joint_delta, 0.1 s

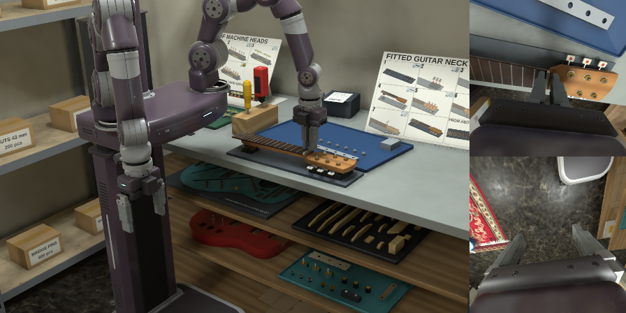R joints 32 18 34 117 0 11 -32, 301 -338 86, 0 0 -100, 0 100 0, 94. L joints 19 18 42 101 -1 18 -109, 368 296 79, 0 1 -100, 100 -1 0, 15. Torso joints 746. Base. Camera 1300 -1155 767, -60 70 -39, 77 63 -5

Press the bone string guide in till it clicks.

L483492501508500499517500
